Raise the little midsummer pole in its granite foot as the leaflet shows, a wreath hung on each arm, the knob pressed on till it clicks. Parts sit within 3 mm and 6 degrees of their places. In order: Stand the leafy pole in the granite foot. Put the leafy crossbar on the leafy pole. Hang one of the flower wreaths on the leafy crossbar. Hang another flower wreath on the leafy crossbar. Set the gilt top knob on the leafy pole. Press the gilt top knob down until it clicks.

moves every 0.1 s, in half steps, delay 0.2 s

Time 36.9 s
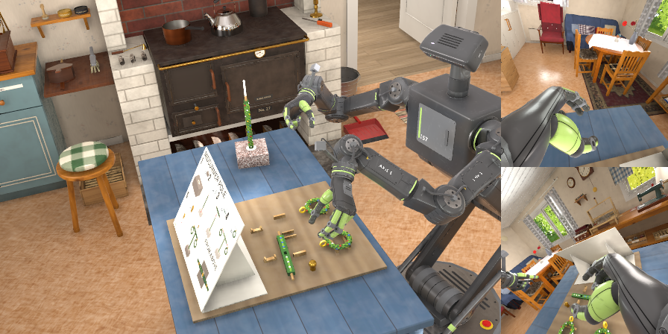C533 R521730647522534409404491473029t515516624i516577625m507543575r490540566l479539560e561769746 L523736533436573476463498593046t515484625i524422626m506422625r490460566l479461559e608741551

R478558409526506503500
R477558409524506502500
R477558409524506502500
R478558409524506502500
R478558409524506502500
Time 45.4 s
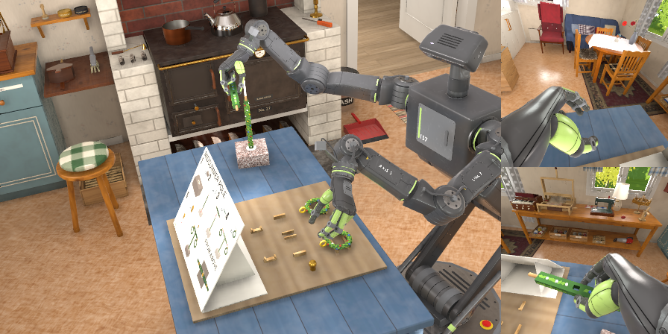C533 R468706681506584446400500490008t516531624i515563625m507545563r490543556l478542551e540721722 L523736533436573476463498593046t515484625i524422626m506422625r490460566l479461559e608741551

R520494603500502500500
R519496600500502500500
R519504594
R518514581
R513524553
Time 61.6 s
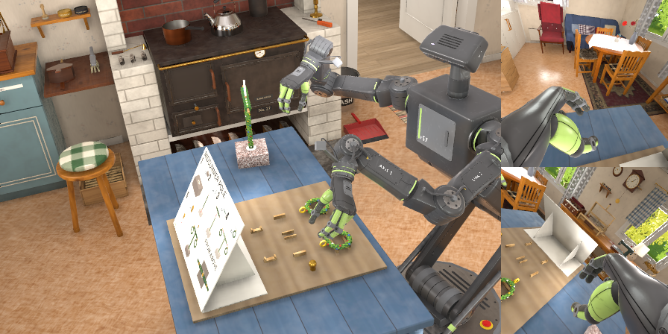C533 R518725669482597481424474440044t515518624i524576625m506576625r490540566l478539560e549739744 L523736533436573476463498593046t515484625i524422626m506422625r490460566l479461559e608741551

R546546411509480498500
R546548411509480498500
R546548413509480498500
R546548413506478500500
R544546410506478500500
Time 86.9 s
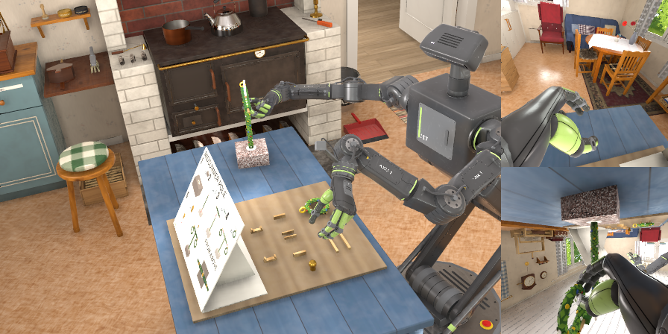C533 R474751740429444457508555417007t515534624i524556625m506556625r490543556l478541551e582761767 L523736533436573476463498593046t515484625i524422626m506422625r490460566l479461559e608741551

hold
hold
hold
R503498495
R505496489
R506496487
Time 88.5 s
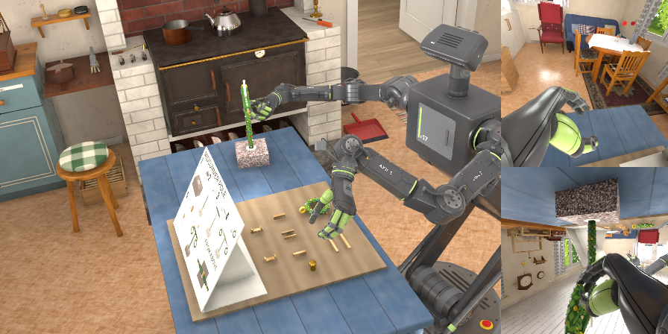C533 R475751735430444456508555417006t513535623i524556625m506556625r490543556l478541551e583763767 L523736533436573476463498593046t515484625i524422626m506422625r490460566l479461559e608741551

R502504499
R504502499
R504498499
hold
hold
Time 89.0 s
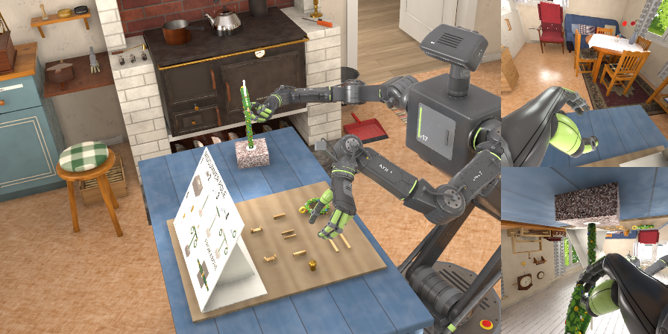C533 R475753734430444456508555417006t514535624i524556625m506556625r490543556l478541551e583764767 L523736533436573476463498593046t515484625i524422626m506422625r490460566l479461559e608741551

hold
hold
Rt503508498i498494498
hold
hold
hold
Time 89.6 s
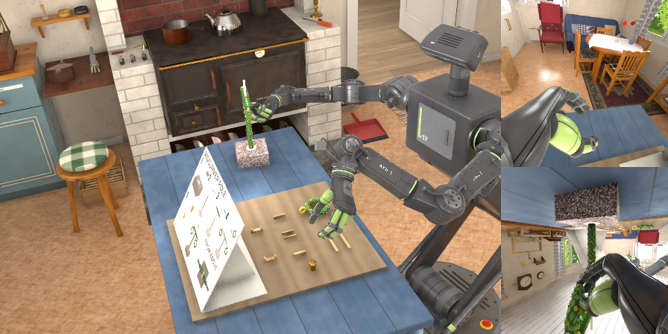C533 R475753734430444456508555417006t514535624i524556625m506556625r490543556l478541551e583764767 L523736533436573476463498593046t515484625i524422626m506422625r490460566l479461559e608741551

hold
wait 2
R504496501501498502500
R504494501501496504500
R502494499500494506500
R501494498500492506500
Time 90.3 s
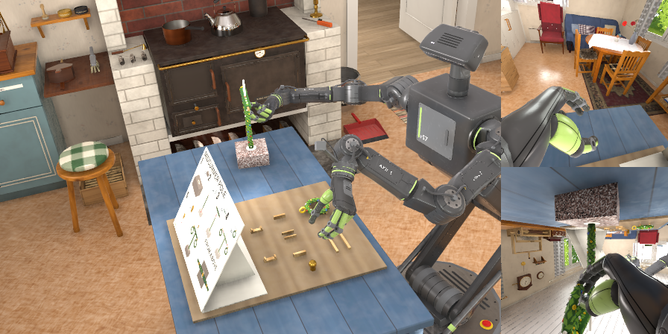C533 R475753735430444456508556417006t515535624i523556625m506556625r490543556l478541551e583764767 L523736533436573476463498593046t515484625i524422626m506422625r490460566l479461559e608741551

R501494498500492506500
R502494499500494506500
R502494499500494506500
R502494499500492506500
R502494499501492504500
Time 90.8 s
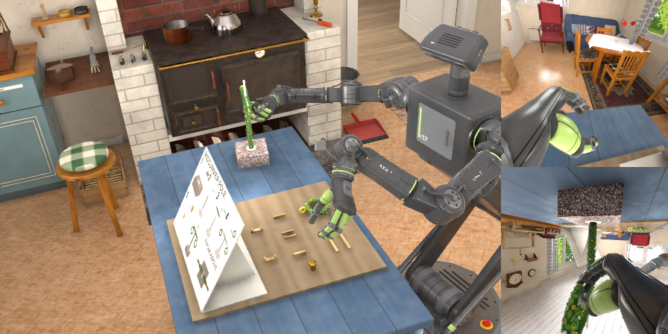C533 R475752735436440451510556418006t515535624i523556625m506555625r490543556l478541551e579763765 L523736533436573476463498593046t515484625i524422626m506422625r490460566l479461559e608741551

R502494499501492504500
R502494499500492506500
R502494499500494506500
R502496499501496504500
R502496501
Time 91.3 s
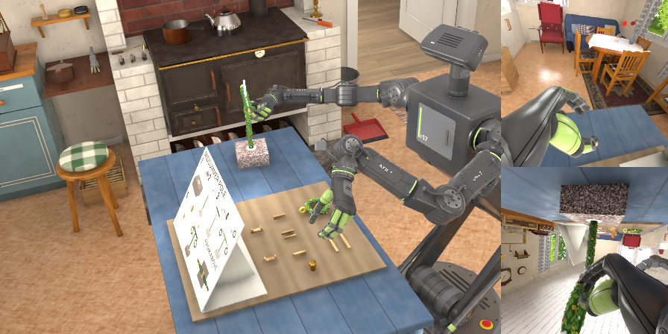C533 R475751735443437447513557419006t515535624i523556625m506555625r490543556l478541551e573763762 L523736533436573476463498593046t515484625i524422626m506422625r490460566l479461559e608741551

R503500503
R504504501
R504506499
R502506499
hold
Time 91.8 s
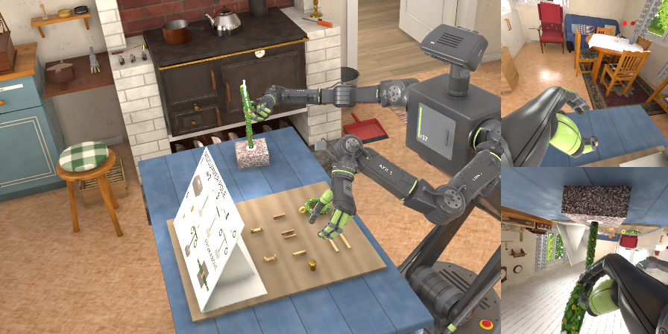C533 R475752735445437445513558419006t515535624i523556625m506555625r490543556l478541551e572763760 L523736533436573476463498593046t515484625i524422626m506422625r490460566l479461559e608741551

hold
hold
Rt501506499i499495499m500499500
Rt500501500i500499500
R504498499t500498500i500502500m500502500
Rt500496500i500504500m500504500
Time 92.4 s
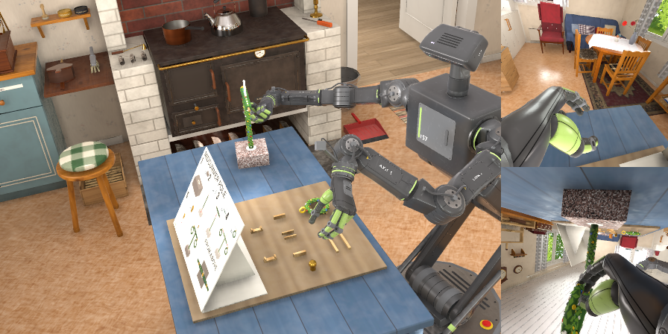C533 R474753735445436446513558419007t515535624i523557626m506556625r490543556l478541551e571763760 L523736533436573476463498593046t515484625i524422626m506422625r490460566l479461559e608741551

Rt500494500i500509500m500509500r500500501l500500501
Rt500493500i500509499m500509500r500500503
Rt500497500r500499503l501498505
Rt500499500i500502500m501503500r500498507l501499503
Rr500499504l501497504
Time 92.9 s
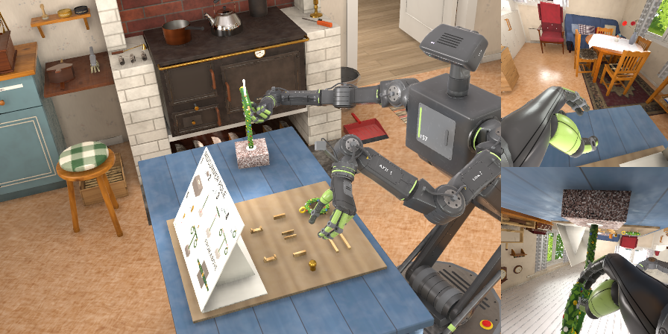C533 R474753735445436446513558419021t515528624i524565626m506564625r490542557l478542552e571763760 L523736533436573476463498593046t515484625i524422626m506422625r490460566l479461559e608741551

Rr500500504l501498503
Rr500500502
Rr500500502l500500502
Rr500500502
R508496502t500492500i500508500m500509500
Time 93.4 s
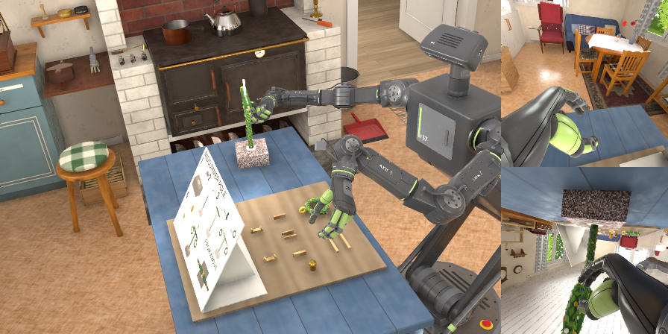C533 R474753735445437446513558419025t515527624i524567626m507566625r490541564l479538558e571763760 L523736533436573476463498593046t515484625i524422626m506422625r490460566l479461559e608741551

R519500513t500490500i500509500m500510500r500499501l500501501
R534504519499498498500
R551506511496498491500e548508529
R559504497496496484500e567514530
R554498460496494476500
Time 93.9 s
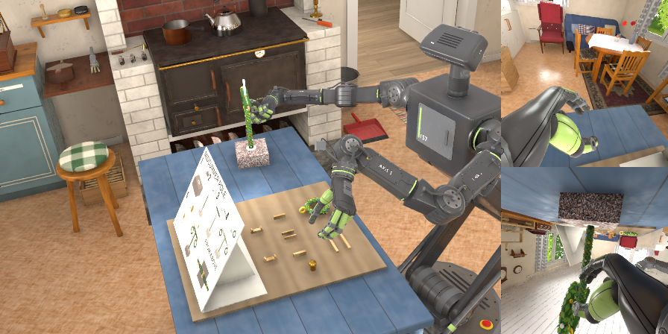C533 R478754737445437445514557419042t515518624i524575626m507576625r490540566l478539559e574763762 L523736533436573476463498593046t515484625i524422626m506422625r490460566l479461559e608741551

R541490424494492469500
R532486401493490465500
R528484396493490465500
R525484397493492465500
R525486397491492464500
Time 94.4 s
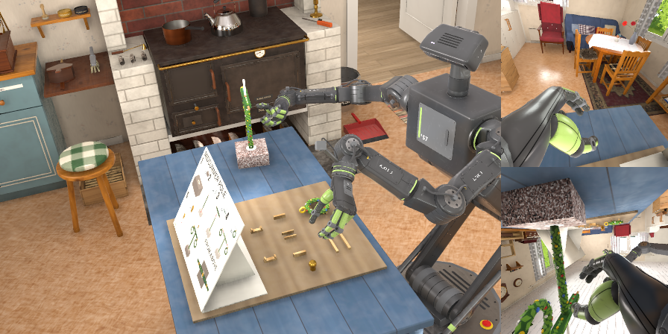C533 R489754724434449445532548418044t515517624i524576626m507576625r490540566l478539559e589765769 L523736533436573476463498593046t515484625i524422626m506422625r490460566l479461559e608741551

R526490395490496466500
R522496392490502468500e491482504
R517506389489510472500e484486500
R511512387488518474500e475500491
R510518391490522477500
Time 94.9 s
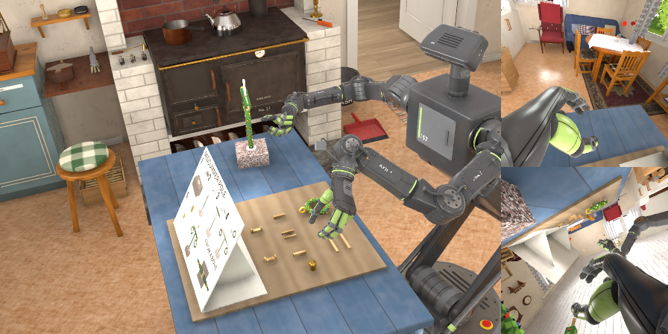C533 R494753696423467446547528416044t515517624i524576626m507576625r490540566l478539559e590761771 L523736533436573476463498593046t515484625i524422626m506422625r490460566l479461559e608741551

R512518392490524477500
R517518397493522473500
R525518405498518468500
R532518419503512466500
R536516433505508464500e443468474
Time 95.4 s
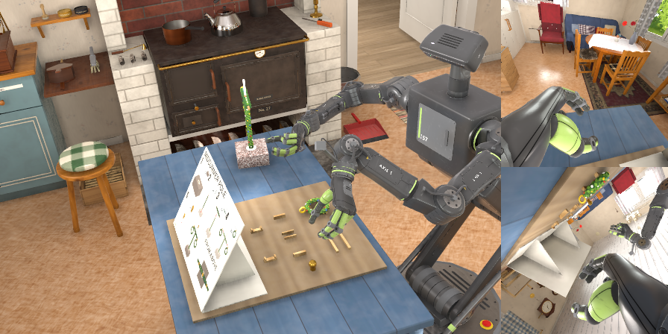C533 R497758668408483466533509406044t515517624i524576626m507576625r490540566l478539559e581764765 L523736533436573476463498593046t515484625i524422626m506422625r490460566l479461559e608741551

R539514446508504463500
R542514451510500463500
R541514453510500463500
R541514453510500463500
R541514453510498463500
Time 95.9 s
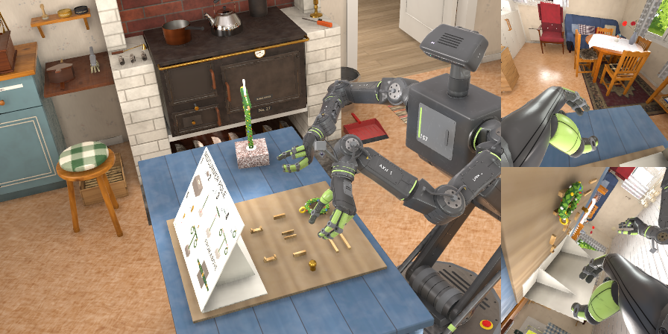C533 R506765651405516473528503404044t515517624i524576626m507576625r490540566l478539559e566758758 L523736533436573476463498593046t515484625i524422626m506422625r490460566l479461559e608741551

R541512453510498463500
R541512453510500463500
R541514453510500463500
R541514453510500463500
R541512455507500465500
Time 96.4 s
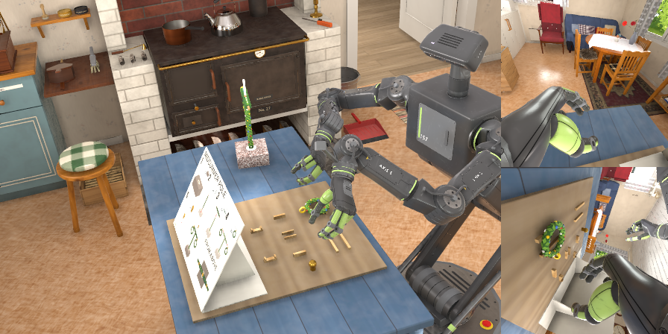C533 R517771639416550477528502404044t515517624i524576626m507576625r490540566l478539559e555760745 L523736533436573476463498593046t515484625i524422626m506422625r490460566l479461559e608741551

R541514453507500465500
R539516454510500463500
R537514456509500465500
R533512461508500469500
R527508470506500477500
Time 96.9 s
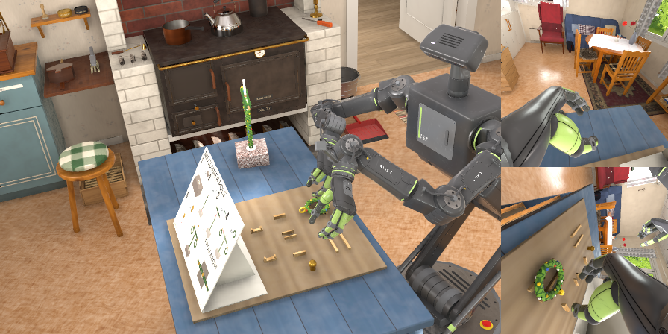C533 R528776627438576482529501404044t515517624i524576626m507576625r490540566l478539559e547763727 L523736533436573476463498593046t515484625i524422626m506422625r490460566l479461559e608741551

R520506478503500482500
R513502489
hold
R502498501500500500500
hold
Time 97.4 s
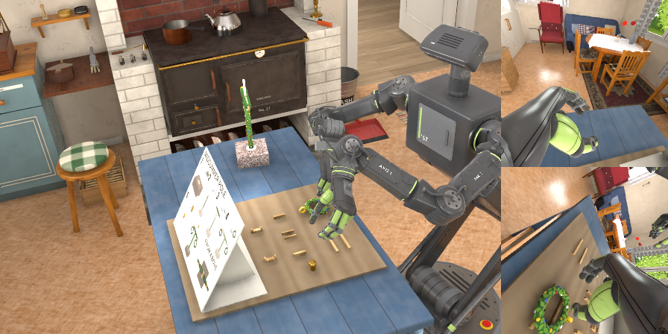C533 R535780620455588486529500404044t515517624i524576626m507576625r490540566l478539559e544764717 L523736533436573476463498593046t515484625i524422626m506422625r490460566l479461559e608741551

Rt500506500i500495500m500496500
R500508500500502500500m500495500
R498520501i500494500
R496530501t500504500i500495500m500495500
R496534501502502499500t500501500i500499500m500498500
